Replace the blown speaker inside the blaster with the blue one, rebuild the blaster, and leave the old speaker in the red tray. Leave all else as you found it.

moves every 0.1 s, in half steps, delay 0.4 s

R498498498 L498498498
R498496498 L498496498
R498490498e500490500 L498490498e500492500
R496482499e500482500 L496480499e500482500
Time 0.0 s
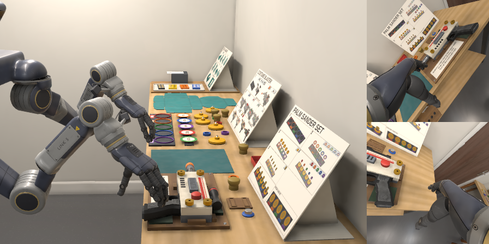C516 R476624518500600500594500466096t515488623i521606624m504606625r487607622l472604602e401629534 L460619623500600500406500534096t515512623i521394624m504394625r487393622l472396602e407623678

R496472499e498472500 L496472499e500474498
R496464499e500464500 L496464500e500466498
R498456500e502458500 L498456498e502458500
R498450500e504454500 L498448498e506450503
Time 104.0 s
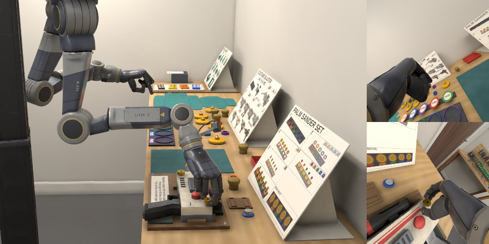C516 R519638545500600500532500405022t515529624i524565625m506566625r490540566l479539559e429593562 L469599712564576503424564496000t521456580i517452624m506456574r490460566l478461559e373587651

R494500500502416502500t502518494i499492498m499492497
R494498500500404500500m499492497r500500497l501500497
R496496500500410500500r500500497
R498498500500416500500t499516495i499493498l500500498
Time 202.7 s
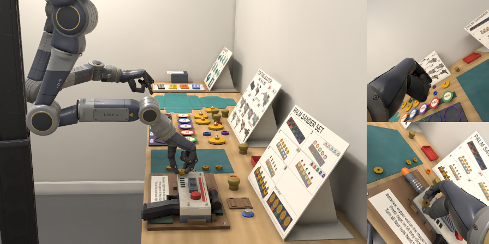C516 R500637598499600499583501556017t515531624i524562625m507563625r490543556l478542551e404589573 L469599712564576503424564496000t521456580i517452624m506456574r490460566l478461559e373587651

R500498502500378502500t501513496i499496499m500494498
R500496502500380502500t500512497i499498499m500495498
R498494502500386502500t499510497i499499499m500497498e608486484
R498490500500424502500t499509498i500499500m500497499
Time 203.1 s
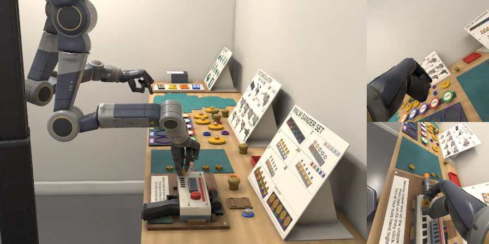C516 R500637598501600499505500600017t515530625i524562625m506562625r490543556l478542551e424593571 L469599712564576503424564496000t521456580i517452624m506456574r490460566l478461559e373587651

R498486498498470502500r500499501
R494486498t500512497i500496499m500494498
R496486498i499495498
R496490498t500509498i499496499
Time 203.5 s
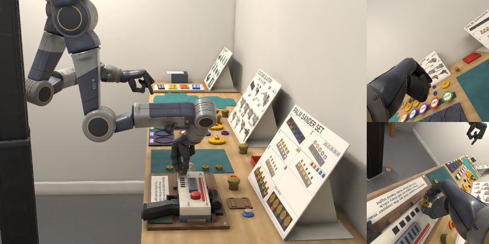C516 R501636598500600501442500582018t515531625i524563625m506564625r490543556l478542551e445591569 L469600712564577503424564496000t521456580i517452624m506456574r490460566l478461559e373587651

Rt500506498i499498499m500495498
Ri500499500l501500501
Rm500496498r500500501
Rt500508498i500498500m500495498l501499501
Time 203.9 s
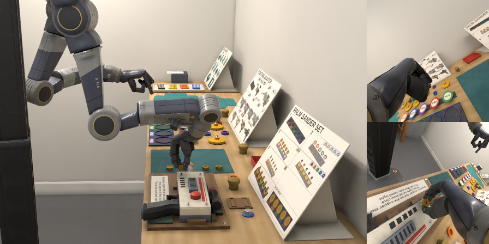C516 R501634598500600500442500581017t514531625i524563625m506564626r490542556l478542551e446591569 L469599712564576503424564496000t521456580i517452624m506456574r490460566l478461559e372586650

Rt501512497i499495499m499493497
Rt501514496m499492497r499500499l500500499
Rt501513496
Rt501512497
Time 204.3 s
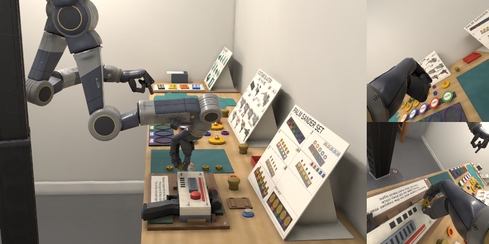C516 R501634598500600500442500581018t514530624i524563625m507564625r490542557l479541552e446591569 L469600712564577503424564496000t521456580i517452624m506456574r490460566l478461559e372586651

Rt501511497m500493497r500501499
hold
Rt500510497
R498498500i499497499
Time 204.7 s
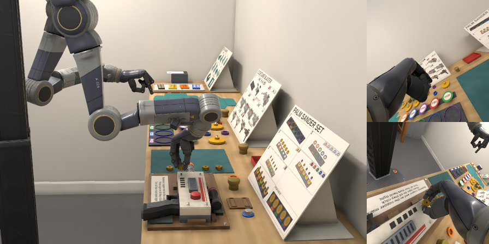C516 R501634598500600500442500581017t514531624i524563625m506564625r490542556l478541551e446591569 L469599712564576503424564496000t521456580i517452624m506456574r490460566l478461559e372586650

R492486512500506500500m500494498
R482474528500516500500
R466480556500530500500
R452492584500546500500
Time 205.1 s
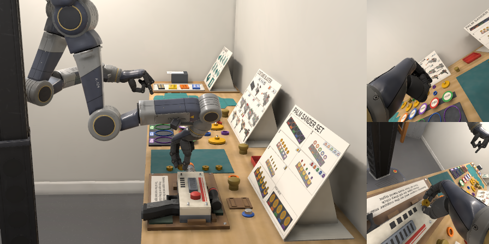C516 R500633598500600500442500582017t514531624i524562625m506563625r490543556l478541551e446591569 L469599712564576503424564496000t521456580i517452624m506456574r490460566l478461559e372586650

R446498598500558500500
R444500600502566498500t501512497i500495499m500492497
R444512600502570498500t501513496i499495498
R446526596500570500500t501514496i499494498m500491496
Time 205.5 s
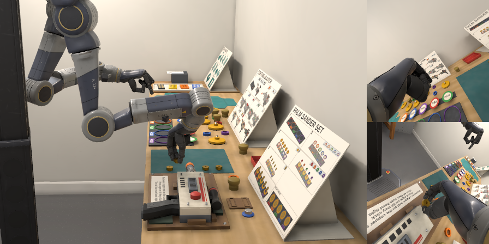C516 R494630610499600499461501592017t514531624i523563625m506564625r490543556l478541551e436593571 L469600712564577503424564496000t521456580i517452624m506456574r490460566l478461559e372586650

R456550580502564498500i499495498
R466572562502556498500
R476574538502542498500
R488564518502528498500
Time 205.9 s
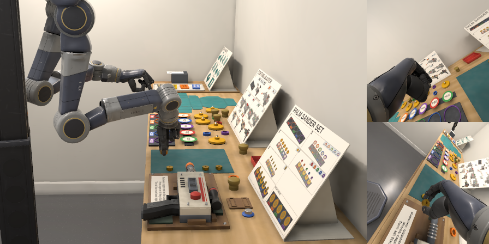C516 R481634634499600499517501599017t514531624i523562625m507563625r490543556l478541551e418593568 L469600712564576503424564496000t521456580i517452624m506456574r490460566l478461559e372586651

R496548504500514498500
R498532500
R500516498t501512497i499497499m499493497
Rt501508498i500498500m499495498
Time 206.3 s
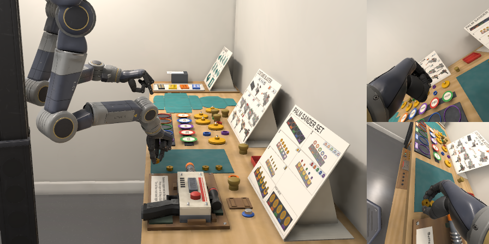C516 R477649641499600500544501590017t514531624i524562625m507563625r490543556l478541551e412591565 L469600713564576503424564496000t521456580i517452624m506456574r490460566l478461559e373587651

Rt500503499i500499500m500498499
R498500498t500499500i500501500m501501500
Rt500498500i500502500m501502500
Rt500497500i500503500m500503500
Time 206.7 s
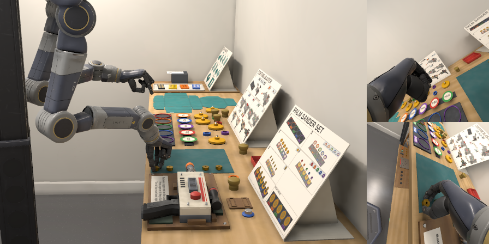C516 R477652641500600500544500590018t514531624i524563625m506563625r490543556l478541551e412591565 L469600712564576503424564496000t521456580i517452624m506456574r490460566l478461559e373587651

Rt500496500i500504500m500504500
Rt500494500i500505500m500505500r500500503l500499503
Ri500505500m500504500r500500504
Rt501497500r500498504l501498506
